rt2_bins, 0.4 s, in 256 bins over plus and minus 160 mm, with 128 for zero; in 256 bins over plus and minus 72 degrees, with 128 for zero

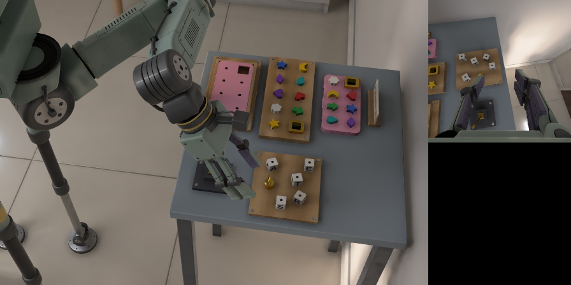R 655 -171 930, 56 -12 -82, -21 -98 0, 60. Camera 670 -766 1781, -7 61 -79, 99 11 -1

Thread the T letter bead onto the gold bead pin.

0 134 132 126 128 128 132 198
